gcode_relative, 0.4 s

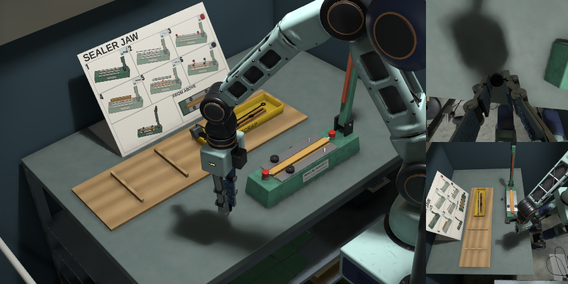R 403 213 87, 1 0 -100, 38 -93 0, 21. Base. Camera -523 875 1151, 65 -45 -61, -61 -79 -8

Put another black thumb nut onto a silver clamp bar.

G91 G1 X1.4 Y-95.9 Z27.8 A-0.1 B-0.2 C19.0 S10.8
